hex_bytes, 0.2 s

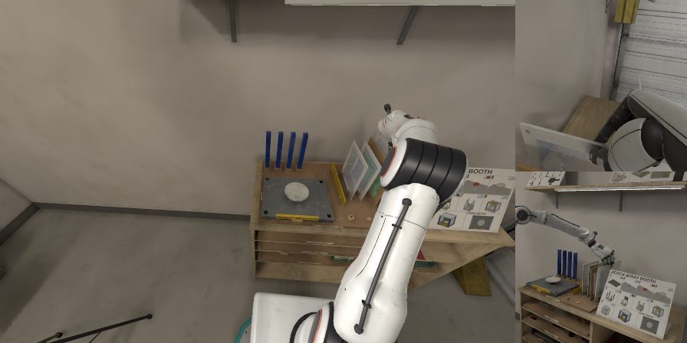R 649 551 716, 13 87 47, 99 -8 -12, 0, tips 22 55 176, 24 75 178, 9 64 90, -14 60 80, -31 60 72. Base. Camera 821, 0 70 72, 100 0 0

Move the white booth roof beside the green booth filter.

7F680280079D805804FFF800800800800800800800800800800800800800800800800800800
